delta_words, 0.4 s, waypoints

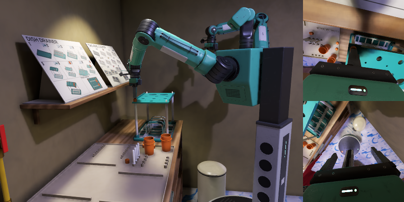R 443 21 1630, 0 100 0, 75 0 66, 110. L -120 236 1410, -5 100 1, 19 0 98, 0. Base. Camera 546, -1 19 98, 100 4 0

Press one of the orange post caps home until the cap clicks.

R right 0 L down 12 tipaway 0 B500500500
